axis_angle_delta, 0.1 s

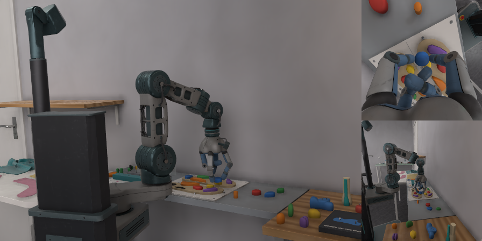R 378 -290 62, 0 -1 -100, -5 100 -1, 0, tips 0 -36 158, 37 0 159, 0 -23 98, 16 0 129. Base. Camera -1170 -703 464, 94 33 -11, 33 -94 -5

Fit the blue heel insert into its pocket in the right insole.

position: 0.6 6.0 0.0; rotation: 0.05 0.05 1.00 7.0; thumb: 0.0 0.2 0.0; index: -0.2 0.0 -0.1; middle: 0.0 0.0 0.1; ring: 0.1 0.0 -0.1
base: 0.0 0.0 0.0
